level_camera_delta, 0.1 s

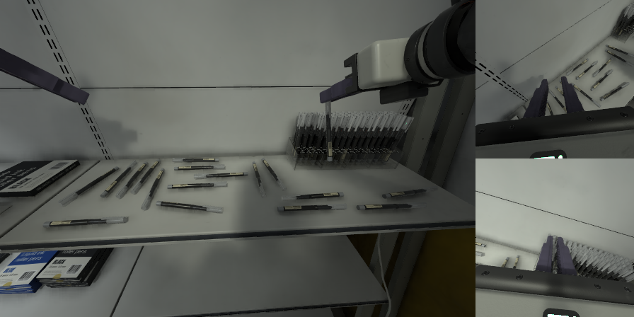R 203 61 370, -11 42 90, 98 -9 16, 10. L -318 52 329, 39 67 63, 86 0 -52, 30. Base. Head 13 31. Camera 1366, 0 51 86, 100 0 0

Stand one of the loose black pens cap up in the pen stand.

R494503506503496494491 L500500500 B500500500
